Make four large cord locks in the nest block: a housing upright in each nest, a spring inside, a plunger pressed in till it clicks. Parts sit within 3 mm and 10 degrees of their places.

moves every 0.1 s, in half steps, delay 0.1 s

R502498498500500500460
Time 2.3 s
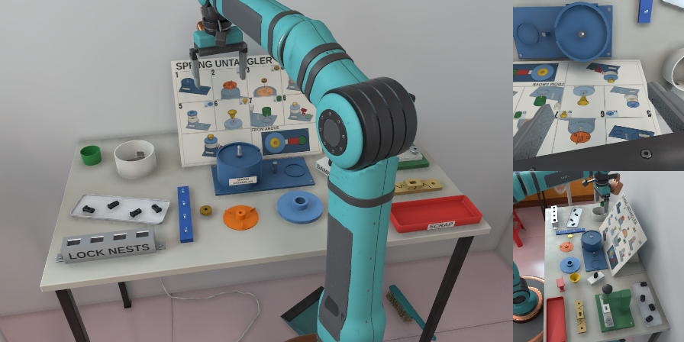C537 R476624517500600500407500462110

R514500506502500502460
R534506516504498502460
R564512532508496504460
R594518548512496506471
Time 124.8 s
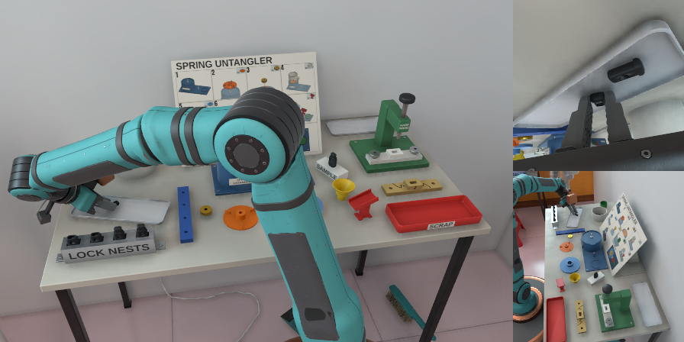C537 R406687470543575550424500565016

hold
R502498498500500500495
R502498498500500500504
hold
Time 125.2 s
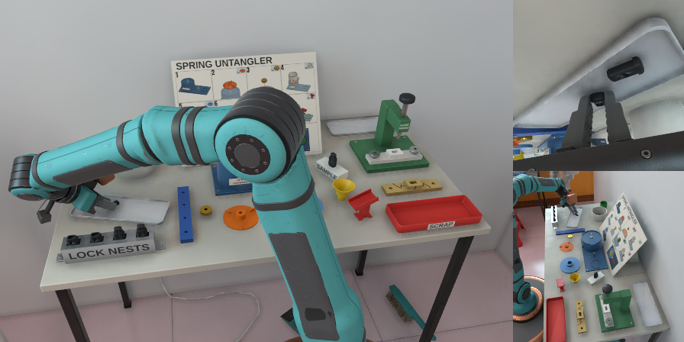C537 R406687470543575550424500565016

hold
R502480500
R502464500
R502448496498498504500
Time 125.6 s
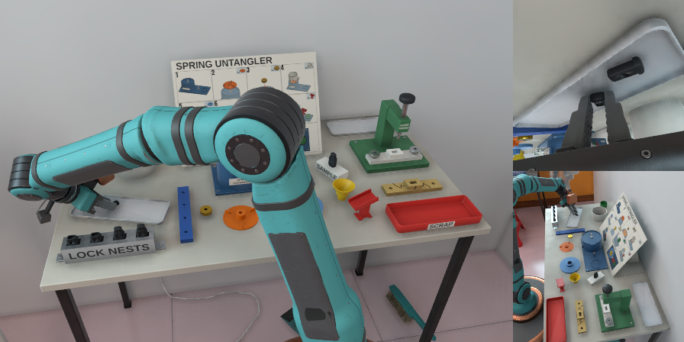C537 R406685470543575550424500565016

R502442490492494508500
R502440478480486516500
R500442466466476526500
R500446448448464536500
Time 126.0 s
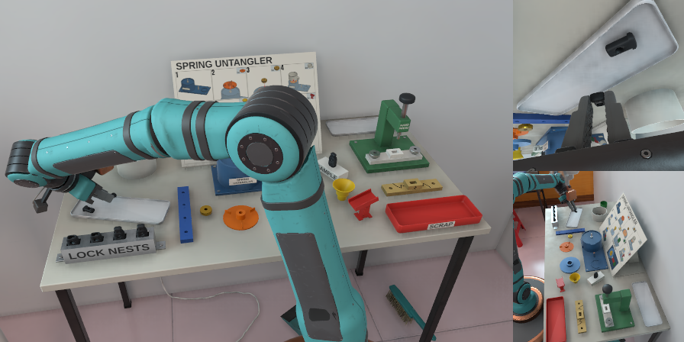C537 R406677467536581546421500561016

R500452430432456544500
R500456416416448546500
R502458404404442546500
R504462400396440540500
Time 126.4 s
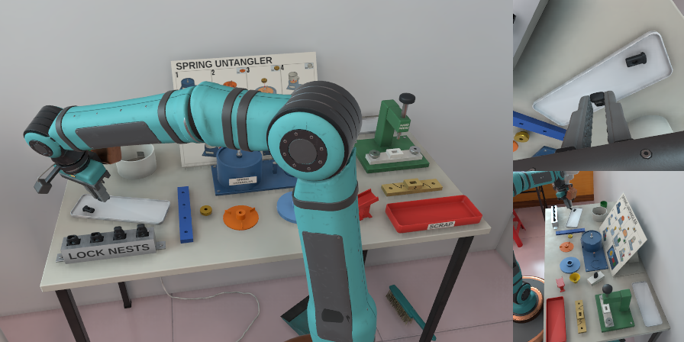C537 R406672458512597521410502543016

R506462398392438534500
R510466400392440524500
R514470408396442516500
R516480422406448508500
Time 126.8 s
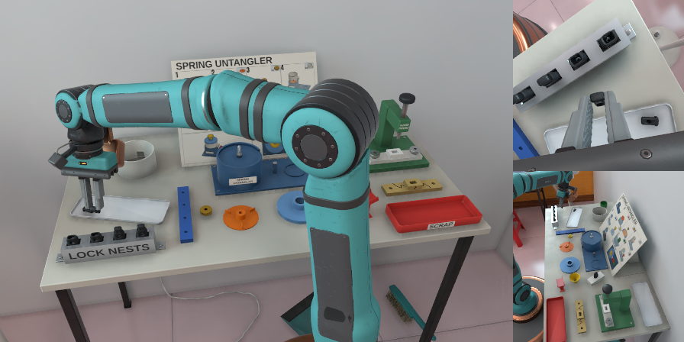C537 R407667443498595469401502512016

R516490438420454502500
R514498454438464498500
R512502466454472496500
R510504478470482496500
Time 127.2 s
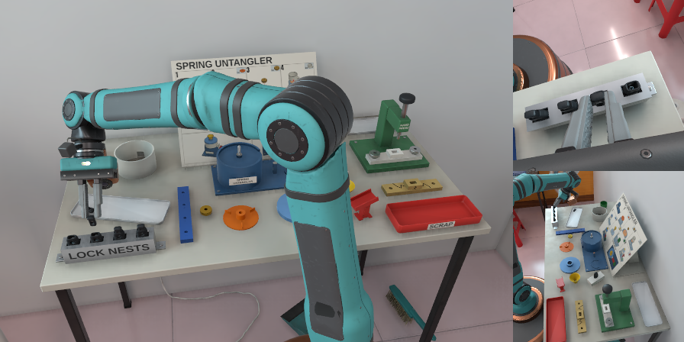C537 R409666433509573433401500487016

hold
hold
hold
hold
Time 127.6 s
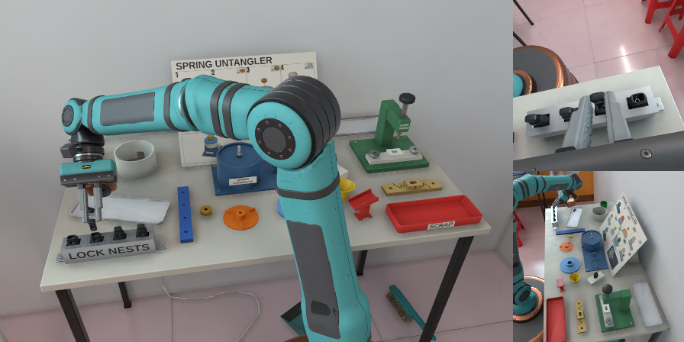C537 R410666432513568428402500482016

R502504498
R502510498
R502514498
R502516498
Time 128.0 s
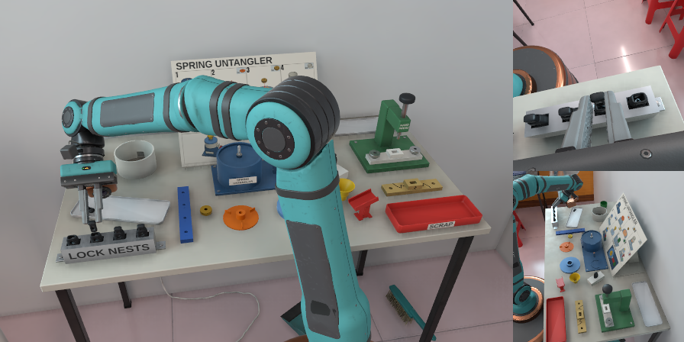C537 R410667431513568428402500482016

R502516498
R504516498
R504516498
R504514500
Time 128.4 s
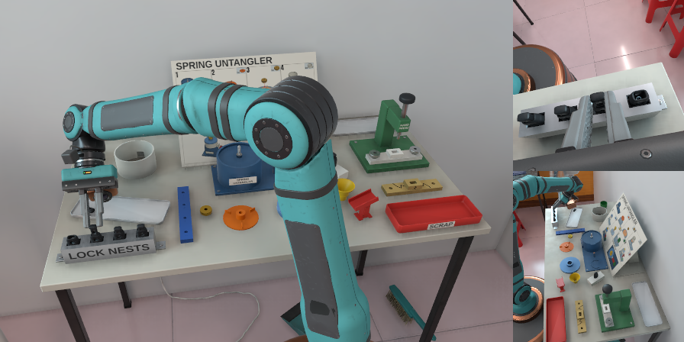C537 R410670431513568428402500482016

R502512500
R502510500
hold
hold
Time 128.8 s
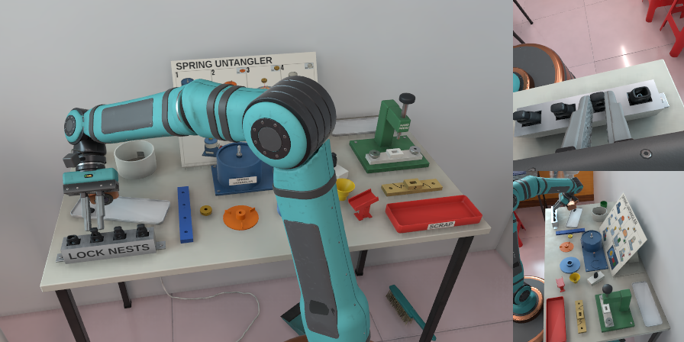C537 R410672431513568428402500482016

hold
hold
R502498498500500500510
R502496498500500500509
hold
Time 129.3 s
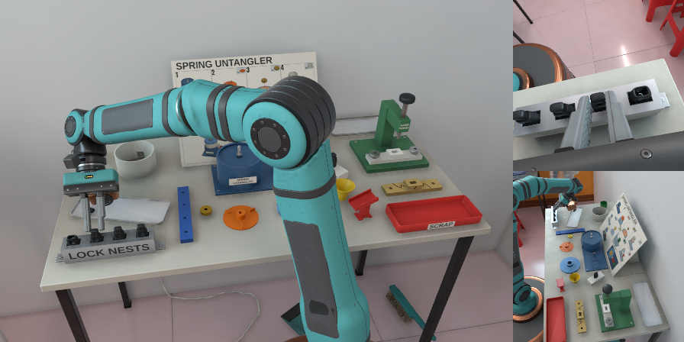C537 R410673431513568428402500482026

hold
hold
hold
R500486508
R498474518
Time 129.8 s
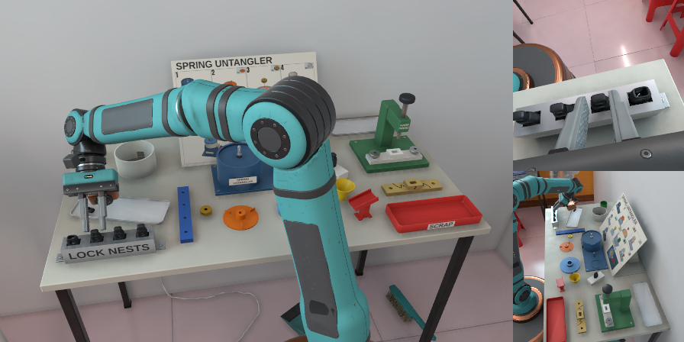C537 R410673431513568428402500482025

R496462530502504500500
R492458536506510500500
R484464542516524502500
R478474546526540502500
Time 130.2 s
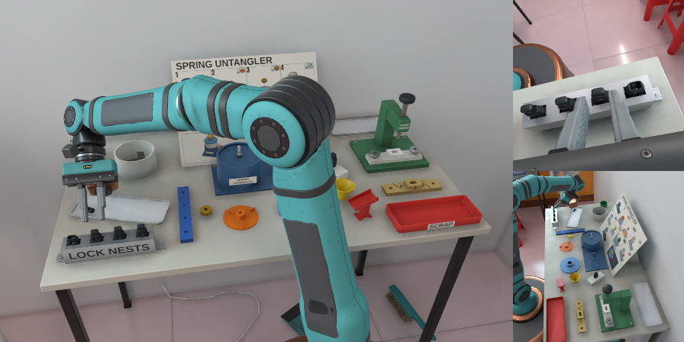C537 R408667436510570429401501487025

R470490552538560500500
R464502556548576496500
R460514560556590490500
R460520562560598482500
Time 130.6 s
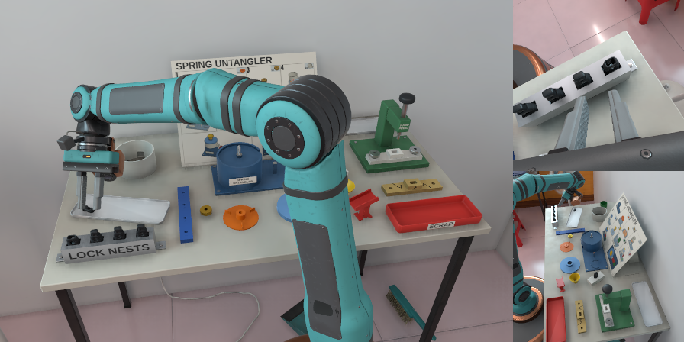C537 R404667443493582443401502515025

R462524562562602474500
R466528560560604468500
R470528558554604460500
R474528556548604454500
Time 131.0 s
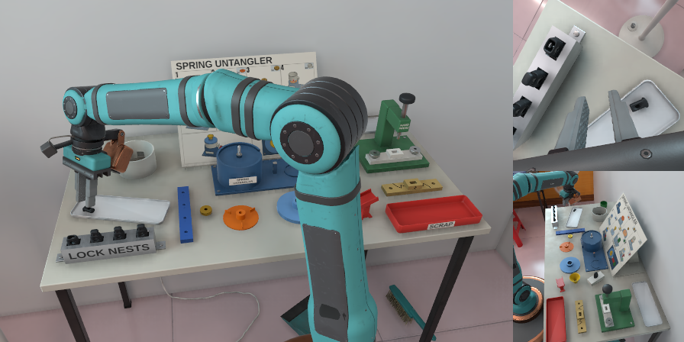C537 R398671453485596477422503563025

R478528552540604446500
R480528550534602442500
R482524542526598440500
R486520538518594442500
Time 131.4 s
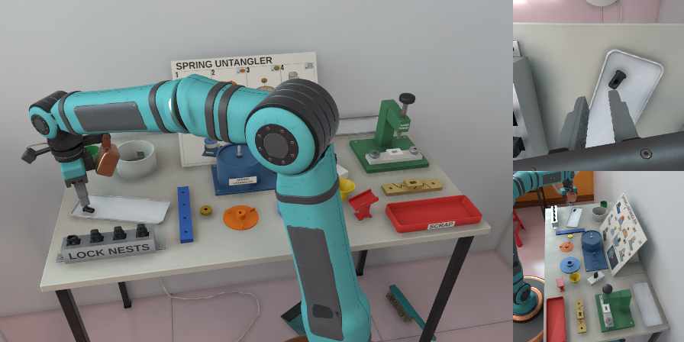C537 R394676461511599501472502596025

R488516530510582448500
R492514524504572454500
R494510516500556464500
R496506510498542474500
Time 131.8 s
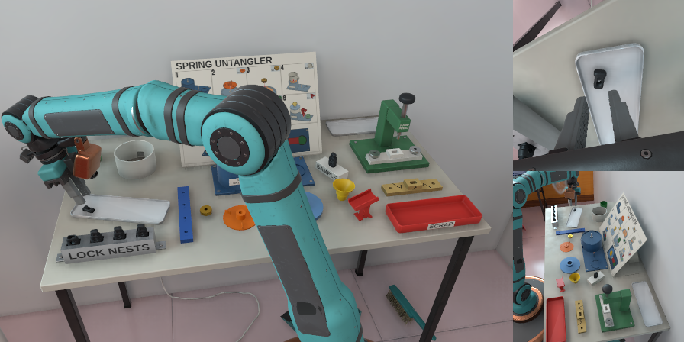C537 R392679466535593496513500599025

R498502506498524484500
R500500502498512492500
hold
hold
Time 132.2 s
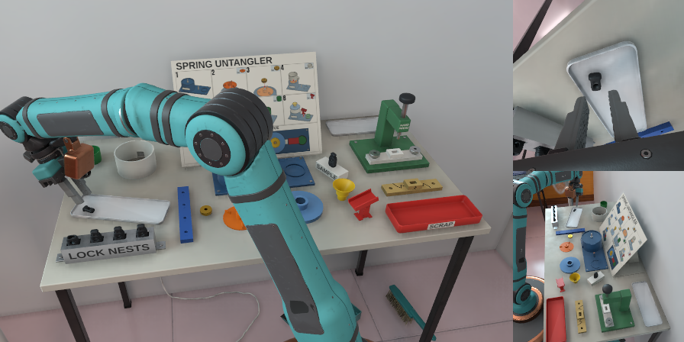C537 R392679466541591491523500597025

hold
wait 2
R504496500 B500501500
R508496500 B501502500
R510496500 B501504500
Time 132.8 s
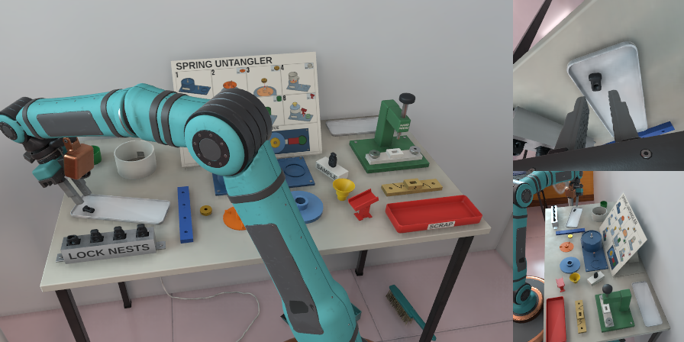C537 R392679466541591490523500597025

R514496502 B501505500
R516496502 B501506500
R520498502 B501507500
R522498502 B502508500
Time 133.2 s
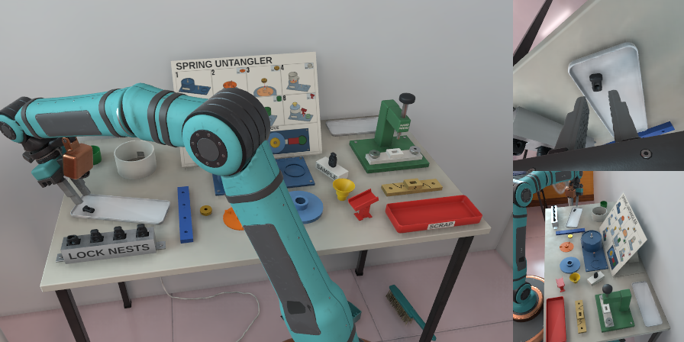C537 R391679466541591490523500597025

R526498502 B502509500
R528496504 B502510500
R532496504 B502511500
R534496504 B503512500
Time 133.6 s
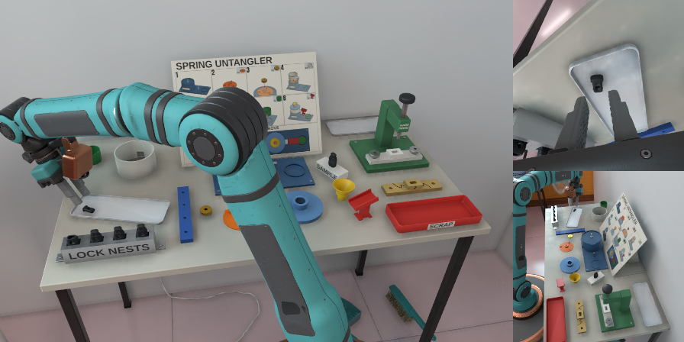C537 R391679466541591490523500597025

R536498506 B503513500
R538498508 B503513500
R540496506 B503514500
R544496506 B503515500
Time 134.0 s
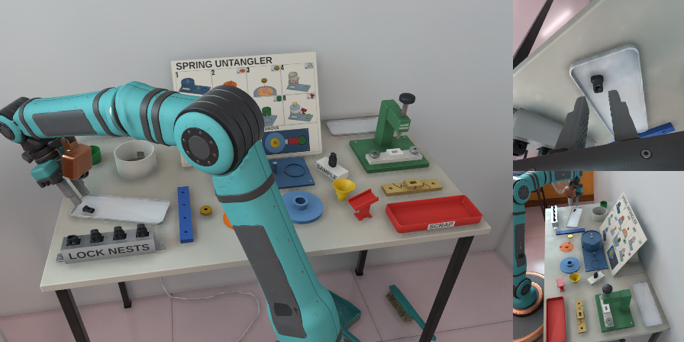C537 R390680466541591490523500597025

R544496506 B503516500
R546496506 B504516501
R548498508 B504517501
R548496508 B504517500
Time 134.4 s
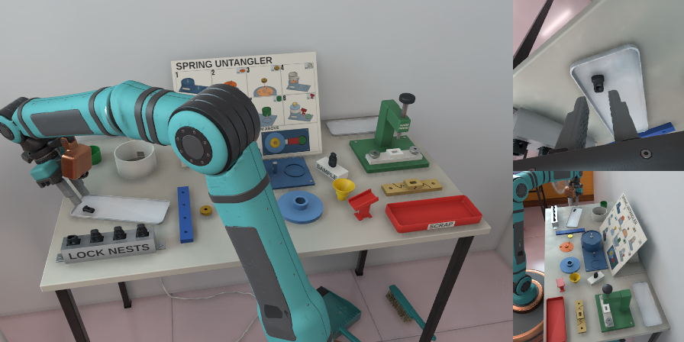C537 R390679466541591490523500597025

R548496506 B503517500
R550496506 B504517500
R550496508 B504518500
R550498508 B504518500
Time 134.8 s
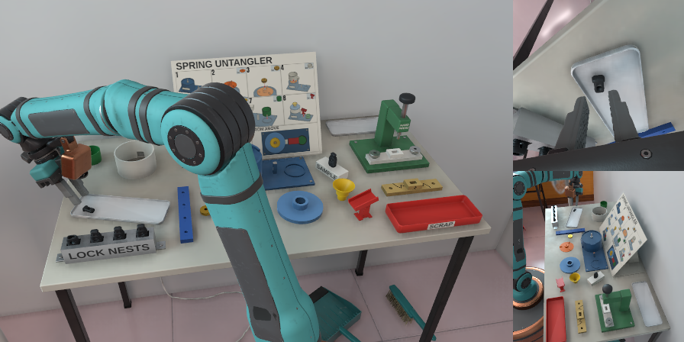C537 R390679466541591490523500597025

R550498508 B504518500
R550498506 B504518500
R550496508 B504518500
R550496508 B503517500
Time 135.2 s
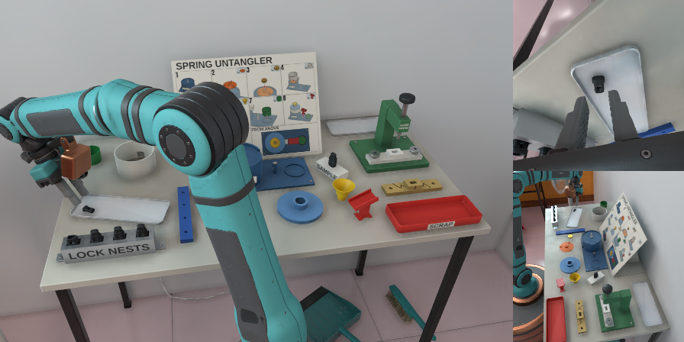C537 R390679466541591490523500597025

R550496508 B503517500
R548498508 B503517500
R546496506 B504516500
R544498506 B504515500
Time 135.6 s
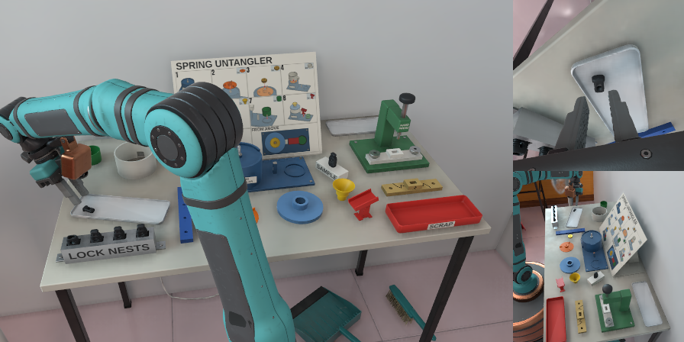C537 R390679466541591490523500597025

R544498506 B503515500
R542498506 B503514500
R540496504 B503513500
R538496506 B503512500
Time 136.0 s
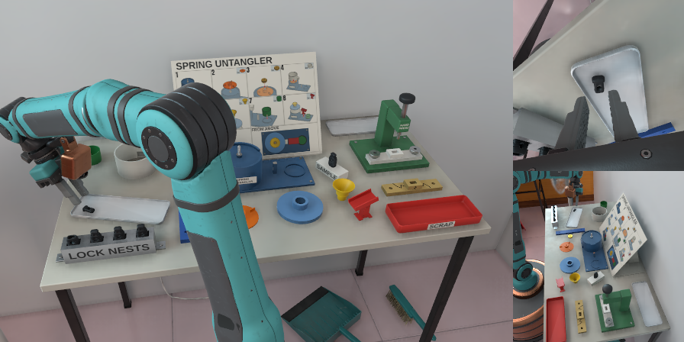C537 R390679466541591490523500597025

R534496506 B502512500
R532498504 B502511501
R530498504 B502510501
R528498504 B502509500
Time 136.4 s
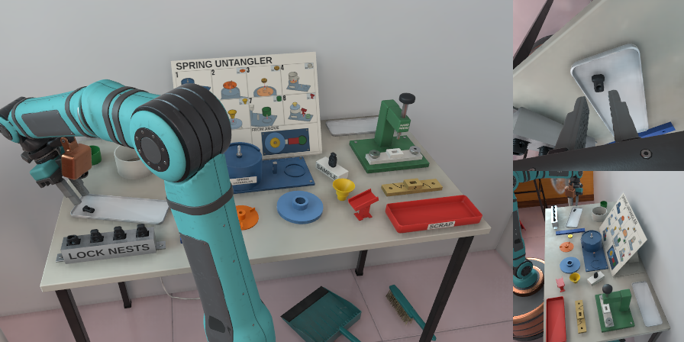C537 R390679466541591490523500597025

R524496504 B502508499
R520496502 B502506500
R518498502 B501505500
R516498502 B501504500
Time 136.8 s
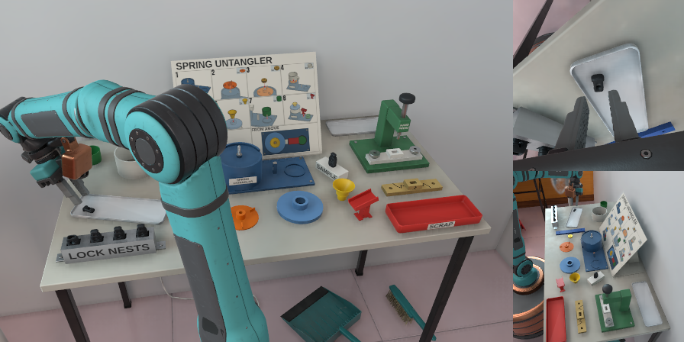C537 R391679466541591490523500597025

B500503500
R508498500
hold
hold
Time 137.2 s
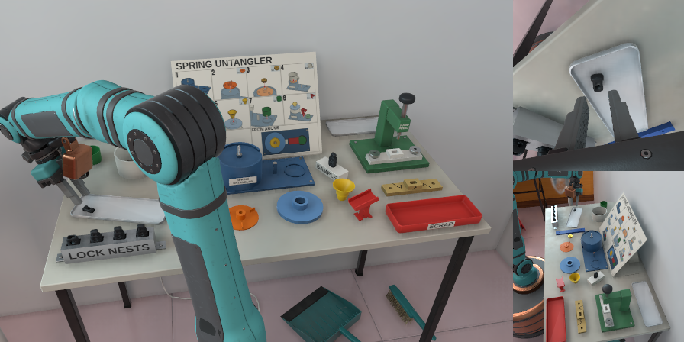C537 R391679466541591490523500597025

hold
R502502500498508492497
R502508502496518484500
R502512502494524478500
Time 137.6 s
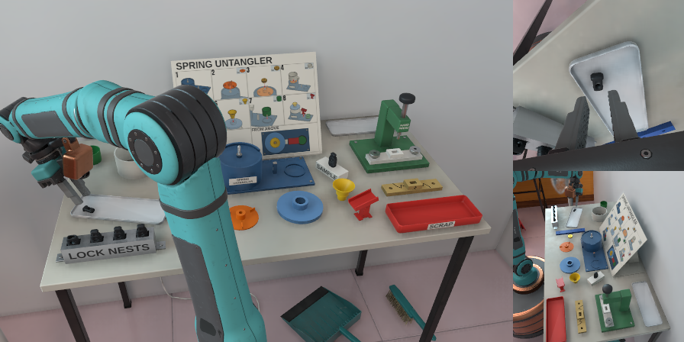C537 R391679466542590489524500597022

R502514502492524478500
R502508500494516484500
hold
hold
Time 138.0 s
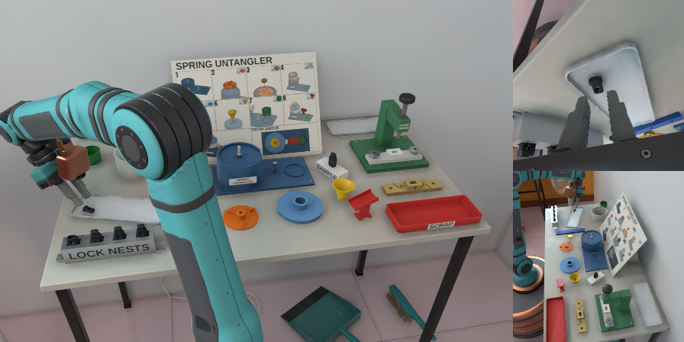C537 R391682466550585481535500594022

hold
hold
R502506500500502500500
R502514500
R502520500
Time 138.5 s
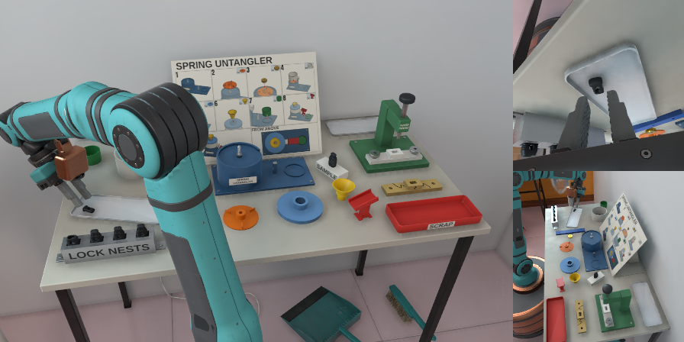C537 R391682466551584480536500593022

R500524500
R500520500
R500516500500500500500
R502510500
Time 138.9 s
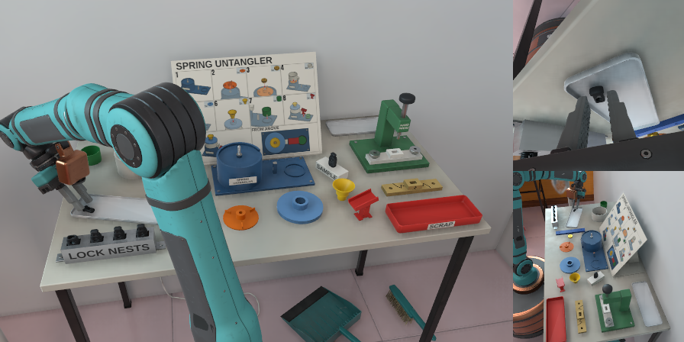C537 R391686466551584480537500593022

hold
hold
hold
hold
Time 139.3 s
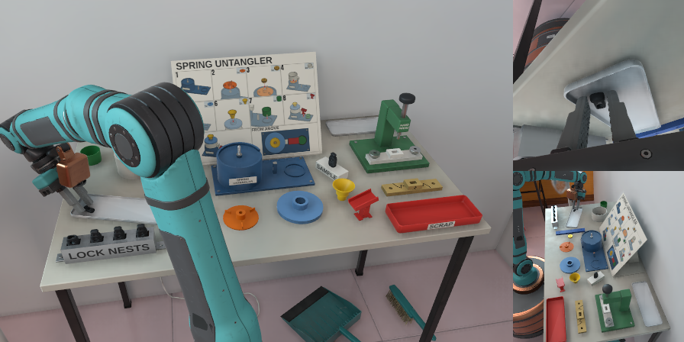C537 R391687467551584480537500593022

R502496498500500500495
hold
R502496498500500500495
hold
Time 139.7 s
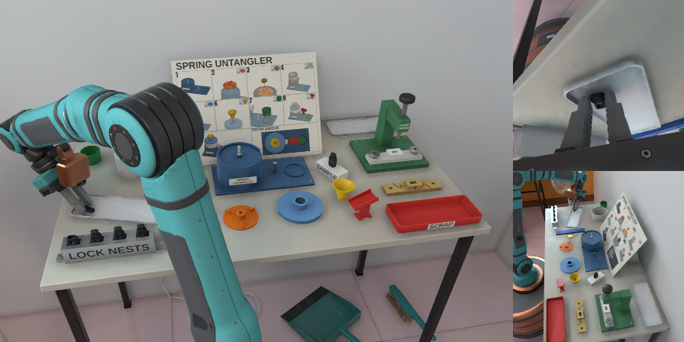C537 R391687466551584480537500593016

R502498500500500500495
R502498500500500500504
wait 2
R502482498
R502466498
R504450498502498504500
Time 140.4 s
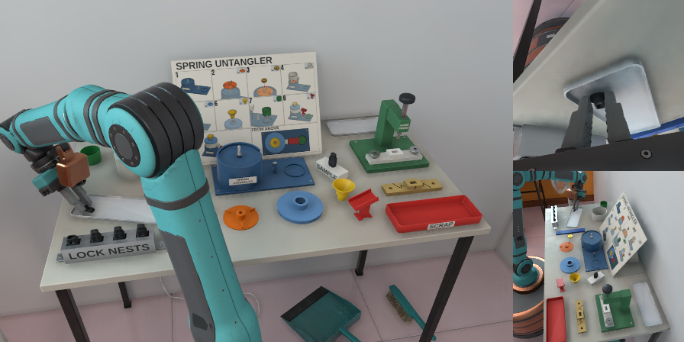C537 R391686466551584480537500593016

R504444496502492508500
R508446490506482518500
R510450484508468528500
R510456474510450542500
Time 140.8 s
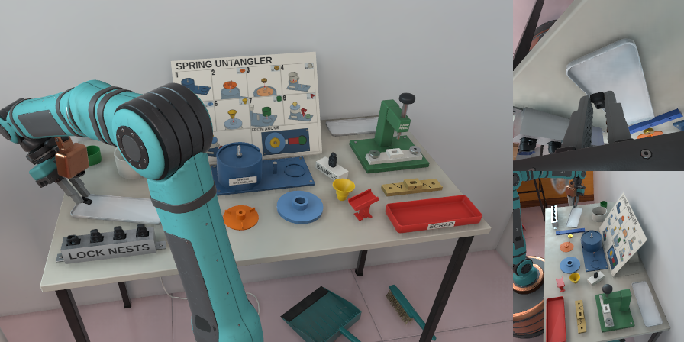C537 R391679466548586483532500595016

R506462466508434552500
R502470456504420562500
R498476448498410566500
R496478444490404570500
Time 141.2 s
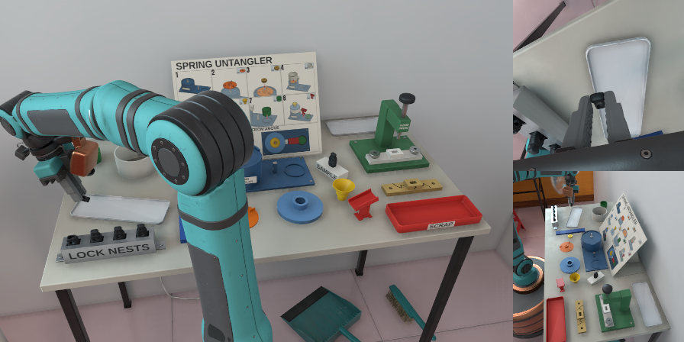C537 R392674461526597499499502600016

R496480440482402570500
R498480438472402568500
R500480434464402564500
R504480432456402558500
